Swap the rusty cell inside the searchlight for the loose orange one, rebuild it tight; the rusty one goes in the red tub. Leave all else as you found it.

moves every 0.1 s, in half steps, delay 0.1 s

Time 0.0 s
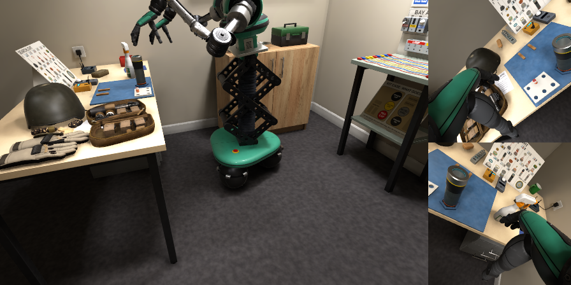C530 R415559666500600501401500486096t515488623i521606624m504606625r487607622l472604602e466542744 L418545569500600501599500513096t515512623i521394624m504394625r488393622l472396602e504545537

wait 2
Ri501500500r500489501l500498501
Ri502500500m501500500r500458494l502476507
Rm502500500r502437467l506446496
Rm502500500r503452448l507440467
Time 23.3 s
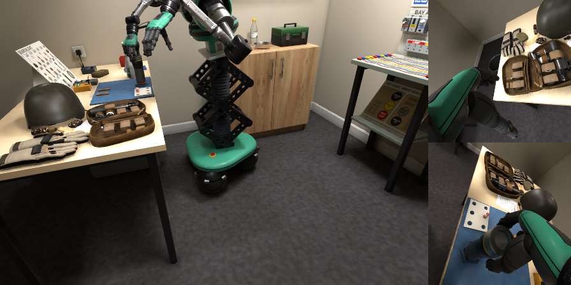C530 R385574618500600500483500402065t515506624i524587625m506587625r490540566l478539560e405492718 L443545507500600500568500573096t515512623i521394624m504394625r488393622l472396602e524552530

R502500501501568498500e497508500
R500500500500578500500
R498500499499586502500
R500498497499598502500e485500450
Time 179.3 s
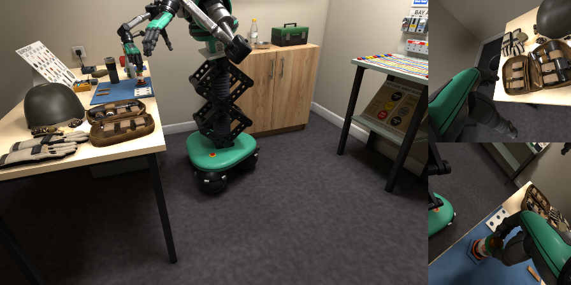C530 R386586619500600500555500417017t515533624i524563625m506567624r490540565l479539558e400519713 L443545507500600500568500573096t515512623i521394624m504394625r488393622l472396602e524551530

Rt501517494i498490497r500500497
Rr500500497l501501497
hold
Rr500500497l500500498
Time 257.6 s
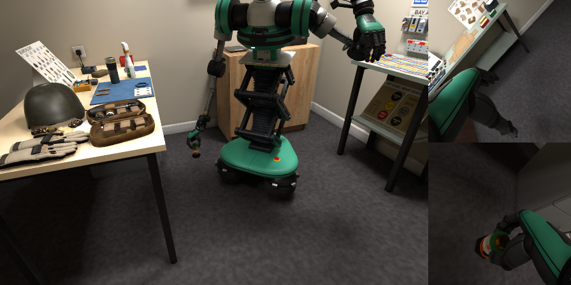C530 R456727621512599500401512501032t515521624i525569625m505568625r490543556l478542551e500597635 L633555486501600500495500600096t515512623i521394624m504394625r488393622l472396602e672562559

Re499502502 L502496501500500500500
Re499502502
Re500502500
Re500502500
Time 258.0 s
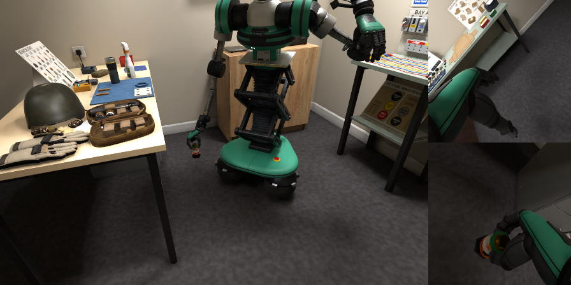C530 R456727621512599500401512501032t515521624i525569625m505567625r490543556l478542551e500597635 L633555486501600500495500600096t515512623i521394624m504394625r488393622l472396602e672562559

R501496496e508504515 L500498500
R498480490500496500500e530504551
R496464486498492499500e542502574
R493452483498488499500e536496574
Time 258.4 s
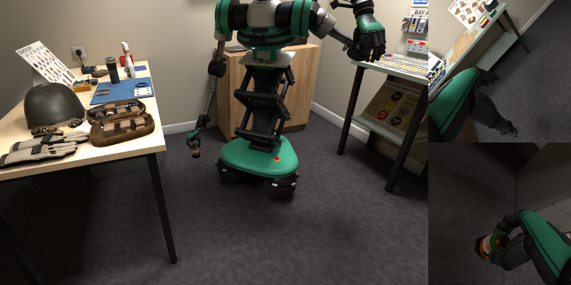C530 R456725619512599501401512500032t515521624i525569625m505567625r490543556l478542551e504597643 L633555486501600500495500600096t515512623i521394624m504394625r488393622l472396602e672562559

R493438475499486502500e522488578
R494418465499482502500
R496402456500480500500
R497394452498480499500
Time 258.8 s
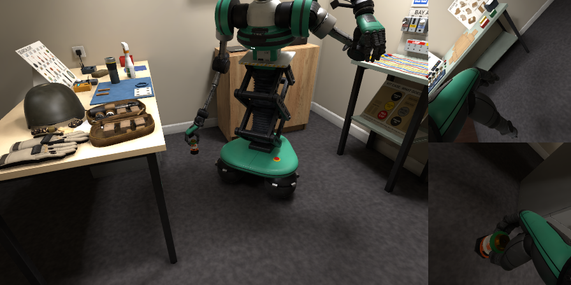C530 R455711614512599502401512489032t515521624i525569625m505567625r490543556l478542551e507594660 L633555486501600500495500600096t515512623i521394624m504394625r488393622l472396602e672562559

R495392451498480499500
R494394452498478499500
R494394452500478500500e462468546
R496396454500480500500e458468538
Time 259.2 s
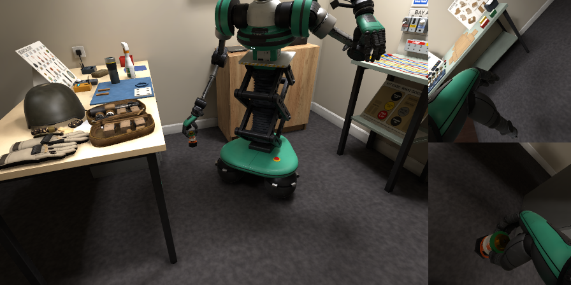C530 R454690605512599503404513475032t515521624i525569625m505567625r490543556l478542551e503587671 L633555486501600500495500600096t515512623i521394624m504394625r488393622l472396602e672562559

R498396451500480500500e458470530
R501396450498480499500e459472522
R507396447498480499500e459474517
R512398447500478500500e458476511
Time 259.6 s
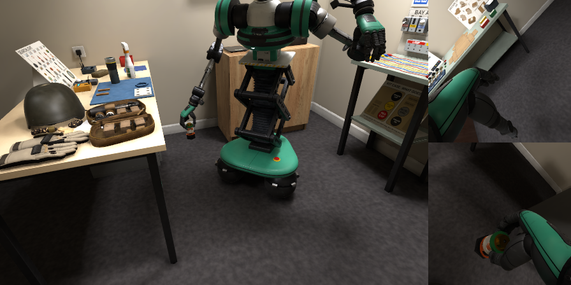C530 R455670596512599505408513462032t515521624i525569625m505567625r490543556l478542551e495581676 L633555486501600500495500600096t515512623i521394624m504394625r488393622l472396602e672562559

R516400445500474500500e459478504
R522402445500474500500e459482498
R528404444500474500500e458484493
R535408443500472500500e459490486
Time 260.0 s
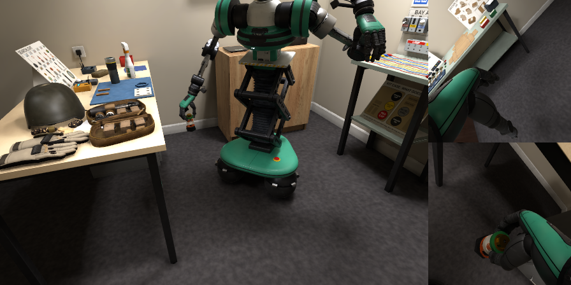C530 R458650585510599507416512447032t515521624i525569625m505567625r490543556l478542551e487578676 L633555486501600500495500600096t515512623i521394624m504394625r488393622l472396602e672562559

R536408441498472499500e460494478
R536408441498472499500e460498470
R536408441500472500500
R537408442500472500500
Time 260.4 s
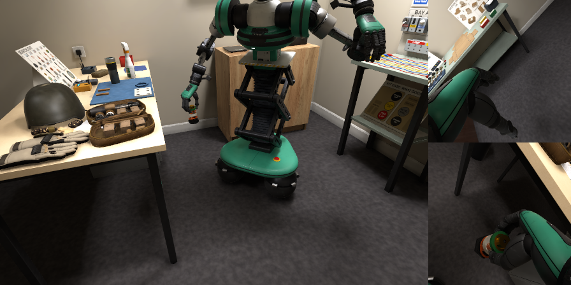C530 R466632573509599508428512432032t515521624i525569625m505567625r490543556l478542551e479577671 L633555486501600500495500600096t515512623i521394624m504394625r488393622l472396602e672562559

R540412442500474500500
R543414439498474499500
R547416437498472499500
R551418436500472500500e472514414
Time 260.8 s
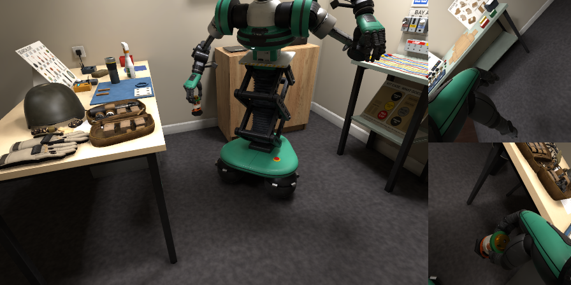C530 R474615561507599510442512420032t515521624i525569625m505567625r490543556l478542551e473580658 L633555486501600500495500600096t515512623i521394624m504394625r488393622l472396602e672562559

R557424435500474500500e473510404
R561430434500478500500
R564436434500478497500
R568438432500478497500
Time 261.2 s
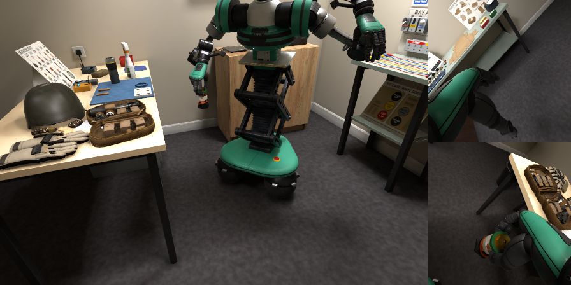C530 R485601548505599511456512411032t515521624i525569625m505567625r490543556l478542551e470583637 L633555486501600500495500600096t515512623i521394624m504394625r488393622l472396602e672562559

R569442430498478499500
R572444430500478500500
R572446430500478500500
R574446432498478499500
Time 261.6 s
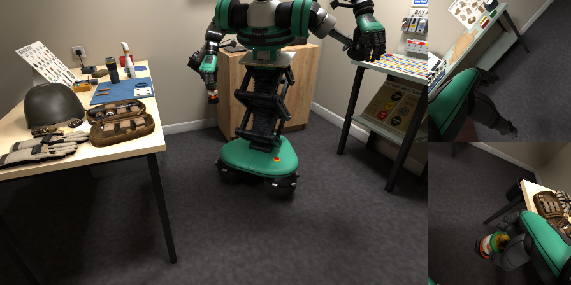C530 R499590534504599512471513405032t515521624i525569625m505567625r490543556l478542551e474583614 L633555486501600500495500600096t515512623i521394624m504394625r488393622l472396602e672562559

R570450436498480499500t501515497i497491498m501493497
R563454441498480499500
R544468459497484500500
R522482482
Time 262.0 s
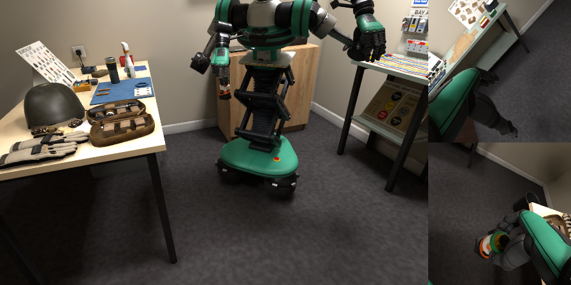C530 R512581521502599512485513402032t515521624i524569625m506568625r490543556l478542551e479579598 L633555486501600500495500600096t515512623i521394624m504394625r488393622l472396602e672562559

hold
hold
hold
R500496500 L500498500
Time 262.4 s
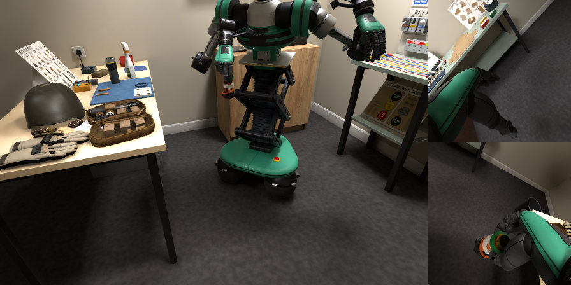C530 R513580520502599512487512402032t515521624i524570625m506568625r490543556l478542551e480578597 L633555486501600500495500600096t515512623i521394624m504394625r488393622l472396602e672562559

R500484500e506488500 L502486501e487506491
R500466500e513472503 L503468503499500502500e475502483
R502452501e520458507 L503452503e469492481
R500454503e522456511 L502456504e471482485
